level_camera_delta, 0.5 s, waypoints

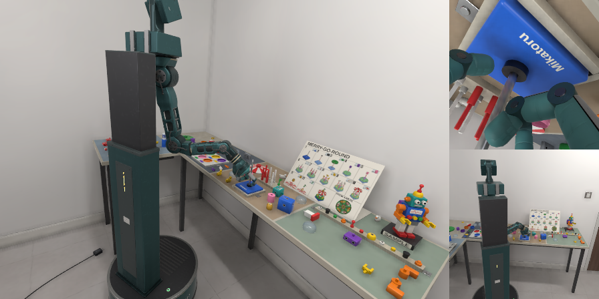R 168 543 1091, 38 88 28, -72 8 69, 50, tips 0 -40 146, -19 -11 99, -33 19 153. Base. Camera 1391, 3 32 95, 100 -9 0

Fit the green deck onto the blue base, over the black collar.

R438456523500487501500t500500500i500500500m500500500
